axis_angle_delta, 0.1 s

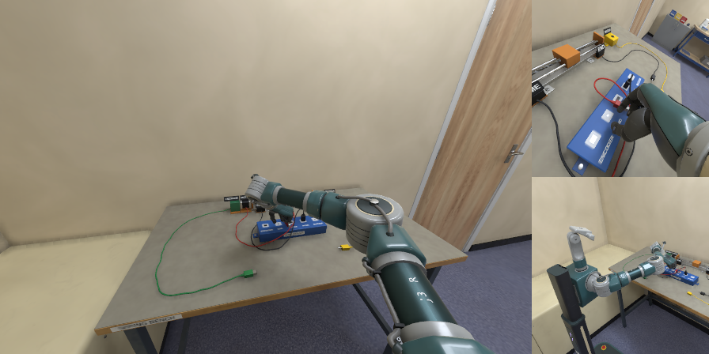R 703 -257 77, 25 1 -97, 4 -100 0, 11, tips 15 28 124, 16 65 125, 6 43 74, -10 40 66, -21 39 59. Base. Head -17 23. Camera 143 -30 522, 88 -27 -39, -29 -96 0

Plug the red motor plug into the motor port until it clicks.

position: 0.1 -1.4 0.7; rotation: 0.07 0.90 -0.43 2.3; gripper: 0.0; thumb: 0.1 1.2 -0.3; index: 0.2 -1.2 -0.3; middle: 0.0 0.0 -0.3; ring: 0.0 0.0 -0.3; little: 0.0 0.0 -0.2
base: 0.0 0.0 0.0
head: 0.0 -0.1
